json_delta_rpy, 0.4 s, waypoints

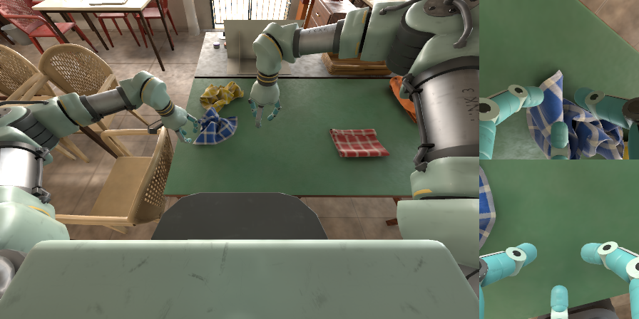R 542 -81 960, 0 -1 -100, -76 -65 1, 49, tips 0 -33 147, 28 16 147, -28 16 147. L 539 213 875, 14 -19 -97, 43 89 -12, 36, tips 0 26 147, 23 -13 147, -23 -13 147. Base. Head 0 58. Camera 96 1 1388, 53 0 -85, 0 -100 0

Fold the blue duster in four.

{"right": {"position": {"x": 0.0, "y": 0.1, "z": 0.0}, "grip": 0.34, "thumb": {"thumb_x": 0.0, "thumb_y": 0.7, "thumb_z": 0.0}, "index": {"index_x": 0.0, "index_y": 0.2, "index_z": -0.1}, "middle": {"middle_x": 0.0, "middle_y": -0.4, "middle_z": -0.1}}, "left": {"position": {"x": 4.3, "y": -10.4, "z": -55.1}, "rotation": {"roll": -6.7, "pitch": -4.6, "yaw": 0.3}, "thumb": {"thumb_x": 0.0, "thumb_y": 0.3, "thumb_z": 0.1}, "index": {"index_x": -0.1, "index_y": 0.2, "index_z": 0.0}, "middle": {"middle_x": 1.0, "middle_y": 0.0, "middle_z": 0.0}}, "base": {"forward": 0.0, "left": -0.2, "turn_left": 0.0}, "head": {"pan": -0.2, "tilt": -0.1}}
